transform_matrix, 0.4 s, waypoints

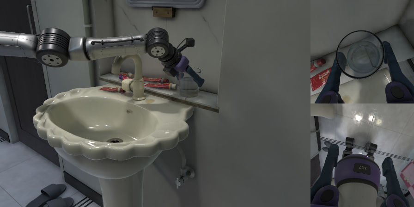R 373 57 1076, 0 0 -100, 0 -100 0, 100. L 556 841 881, 13 71 -69, 98 -17 1, 84. Camera 1029 58 1164, -58 72 -39, 78 63 -1
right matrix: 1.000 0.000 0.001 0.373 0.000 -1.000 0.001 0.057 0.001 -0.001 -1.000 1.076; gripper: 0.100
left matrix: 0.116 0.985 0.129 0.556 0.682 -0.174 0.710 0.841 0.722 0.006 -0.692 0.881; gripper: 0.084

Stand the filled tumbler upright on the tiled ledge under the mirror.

right matrix: 1.000 0.000 0.000 0.372 0.000 -1.000 0.001 0.057 0.000 -0.001 -1.000 1.076
left matrix: 0.123 0.985 0.122 0.555 0.683 -0.174 0.710 0.842 0.720 -0.004 -0.694 0.879; gripper: 0.100
